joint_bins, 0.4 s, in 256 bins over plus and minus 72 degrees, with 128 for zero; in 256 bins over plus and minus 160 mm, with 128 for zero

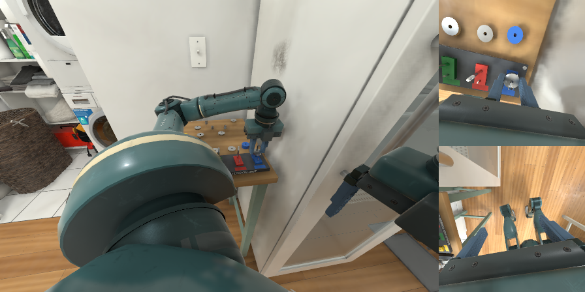R joints 111 5 -77 105 -66 98 -75, 283 56 167, 0 0 -100, 0 -100 0, 110. L joints 58 80 -45 117 85 -107 107, 371 402 56, 3 11 -99, 96 -30 0, 31. Torso joints 257. Base. Head 65 36. Camera 67 79 380, 34 73 -59, 90 -43 0

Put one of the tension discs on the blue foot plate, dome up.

128 128 128 128 128 128 128 255 125 129 127 129 126 132 128 55 128 128 128 128 128 128
